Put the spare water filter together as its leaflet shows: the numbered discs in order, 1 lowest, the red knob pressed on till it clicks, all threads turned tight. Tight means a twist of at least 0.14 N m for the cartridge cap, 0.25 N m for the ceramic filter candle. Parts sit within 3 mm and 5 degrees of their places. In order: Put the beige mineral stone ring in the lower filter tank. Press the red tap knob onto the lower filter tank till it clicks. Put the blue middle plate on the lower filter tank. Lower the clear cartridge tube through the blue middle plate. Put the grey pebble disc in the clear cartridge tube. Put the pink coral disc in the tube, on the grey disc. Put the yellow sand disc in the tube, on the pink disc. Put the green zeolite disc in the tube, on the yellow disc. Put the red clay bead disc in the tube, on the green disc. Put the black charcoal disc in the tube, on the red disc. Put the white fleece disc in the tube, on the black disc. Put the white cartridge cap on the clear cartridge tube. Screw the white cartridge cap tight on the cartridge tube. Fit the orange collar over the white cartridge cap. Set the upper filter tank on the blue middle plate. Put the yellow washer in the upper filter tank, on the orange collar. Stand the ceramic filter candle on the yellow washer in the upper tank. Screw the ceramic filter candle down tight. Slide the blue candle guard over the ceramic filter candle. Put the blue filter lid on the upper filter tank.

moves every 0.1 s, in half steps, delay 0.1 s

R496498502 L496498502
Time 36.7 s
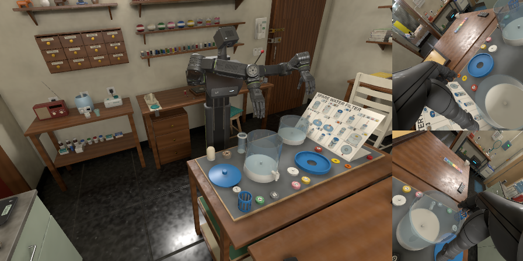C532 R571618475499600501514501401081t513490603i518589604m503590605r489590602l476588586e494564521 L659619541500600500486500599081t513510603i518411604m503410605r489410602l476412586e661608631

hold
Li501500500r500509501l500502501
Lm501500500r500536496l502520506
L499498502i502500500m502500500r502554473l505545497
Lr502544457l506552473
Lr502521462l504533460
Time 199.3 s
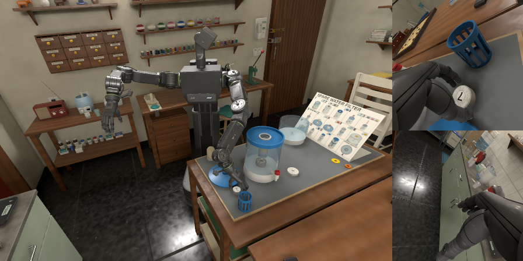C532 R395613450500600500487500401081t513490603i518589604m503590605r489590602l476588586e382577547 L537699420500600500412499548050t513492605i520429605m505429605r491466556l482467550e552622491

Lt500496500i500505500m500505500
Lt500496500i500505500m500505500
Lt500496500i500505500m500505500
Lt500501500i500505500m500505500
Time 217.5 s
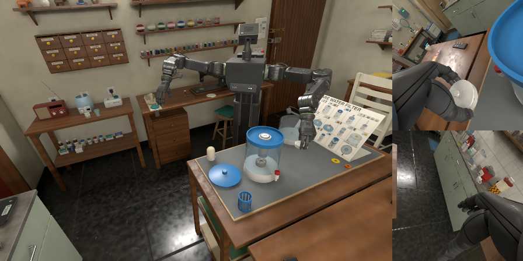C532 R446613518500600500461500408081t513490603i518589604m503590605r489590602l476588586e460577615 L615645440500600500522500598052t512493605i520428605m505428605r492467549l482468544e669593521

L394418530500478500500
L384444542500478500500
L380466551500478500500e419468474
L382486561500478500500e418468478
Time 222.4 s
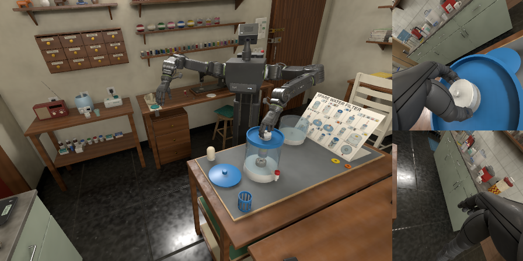C532 R446613518500600500461500408081t513490603i518589604m503590605r489590602l476588586e460577615 L577640457501600499576499565051t512491604i520428605m506428605r491464547l481465543e655586515

L504508497498626502500e446560474
L504508497501628504500e415550473
L504508497501622504500
L502508500501590504500
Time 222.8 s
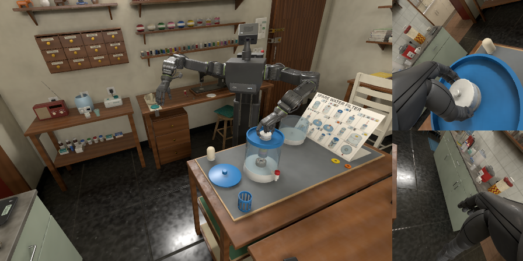C532 R446613518500600499461499408081t513490603i518589604m503590605r489590602l476588586e460577615 L577640456501600499600499502051t514491604i520428605m506428605r491464547l481465543e649595512

L500508502501554504500
L502506502500524502500
L502506502
hold
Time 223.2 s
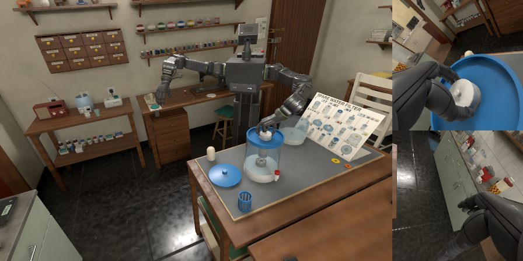C532 R446613518500600500461500408081t513490603i518589604m503590605r489590602l476588586e460577615 L577640456498600499596501472051t514491604i520428605m506428605r491464547l481465543e638598510

hold
L502500502502500498500t500472495i499515499m499514498
L500496502t500490499i500505500m500505499
L500494502502492498500t500501500i500499500m500499500
L498496502502484498500t500501500i500499500
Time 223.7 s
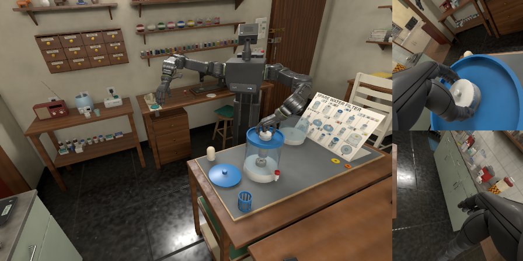C532 R446613518500600500461500408081t513490603i518589604m503590605r489590602l476588586e460577615 L577640456499600500596501471052t514492604i520428605m505428605r491464547l481465543e637598510

L499496504502472500500t500501500i500498500m500498500
L499496504500456500500t500501500i500498500m500498500
L499496504500428500500t500505500i500495500m500495500r500500501l500501501e569482516
L501498504500400500500t500507500i500495500m500495500r500501504l500500502
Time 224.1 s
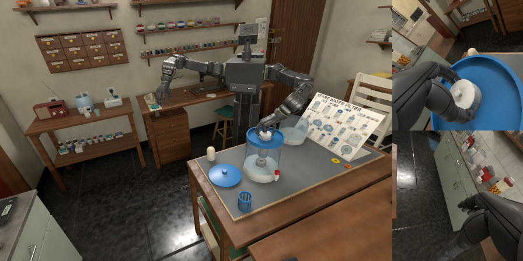C532 R446613518500600500461500408081t513490603i518589604m503590605r489590602l476588586e460577615 L577640456501600500599500484057t514495604i520426605m506425605r491464547l481465543e641597511

L503498504500380500500t499505500i500498500m500497500r500501503l500501503
L501498504498372502500t499501500i500501500m500501500r500501506l501502505e550440522
L498498502499368504500t499498500
L498498502499368506500l500500502
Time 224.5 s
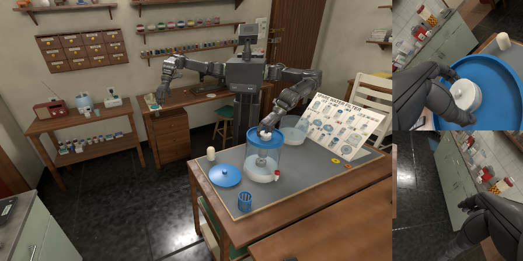C532 R446613518500600500461500408081t513490603i518589604m503590605r489590602l476588586e460577615 L577640456503600501591497542066t513501604i520422605m506421605r491466551l481466546e653591514

L498498502499366504500r500500502l500500501
L500496498496364503500l500500501e440450496
L502496498496364501500
L503496495496362501500l501500501e402468490
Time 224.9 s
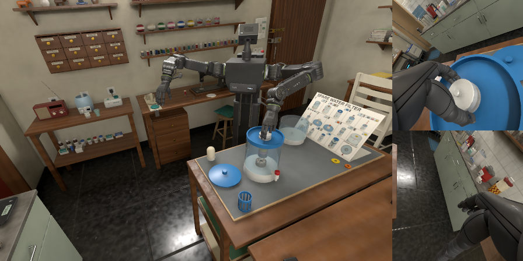C532 R446613518500600500461500408081t513490603i518589604m503590605r489590602l476588586e460577615 L577640456501600502540498592064t513499604i520423605m506423605r491466555l482467549e650581515

L504496497496362499500e384472491
L504496497498370498500e373472498
L502496502498404498500
L502494502498444498500
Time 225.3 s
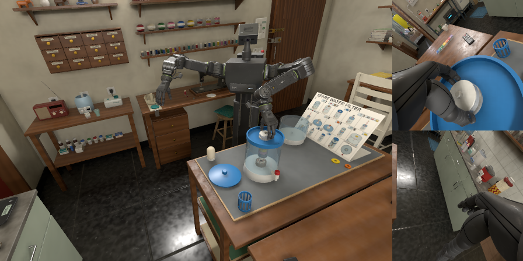C532 R446613518500600500461500408081t513490603i518589604m503590605r489590602l476588586e460577615 L577640455499600501468499595063t513499604i520423605m506423605r491466555l482467550e635576514

L503496504
hold
hold
hold
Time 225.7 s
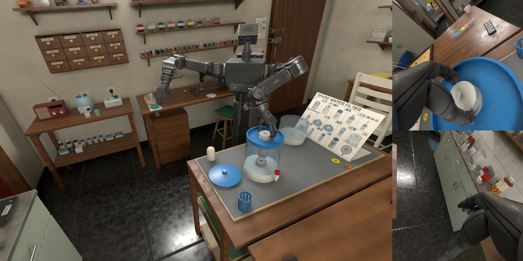C532 R446613518500600500461500408081t513490603i518589604m503590605r489590602l476588586e460577615 L577639455500600500446500584063t513499604i520423605m506423605r491466556l482467550e628574514

Lt500496500i500504500m500503500
Lt500494500i500506500m500505500
Li500506500m500505500
Lt500500501i500506500m500505500
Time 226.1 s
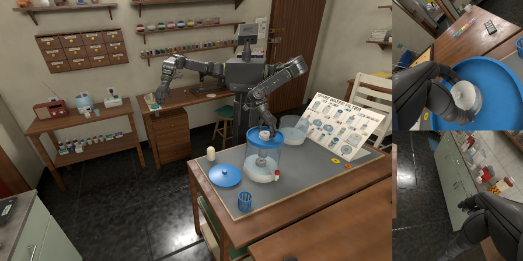C532 R446613518500600500461500408081t513490603i518589604m503590605r489590602l476588586e460577615 L577640455500600500446500584057t513497604i520427605m506426605r491466556l482467550e628574514

Lt500501500i500505500m500505500
Li500501500m500505500
Lt500499500i500501500m499500500
Lt501485500i499506500m500505499r500500499l500500499
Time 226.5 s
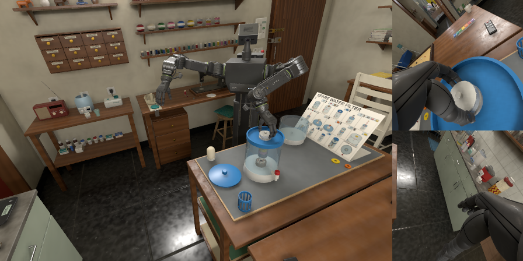C532 R446613518500600500461500408081t513490603i518589604m503590605r489590602l476588586e460577615 L577640455500600500446500584055t513498604i520430605m506431605r491466556l482467550e628574514

Lt502471497i499513498m500511497r500500497l500500498
Lt502463494i498518498m500516496
Lt502465494i498518497l501500498
L502502502500508500500t503464492i498520496m499518495r500500498l501500498
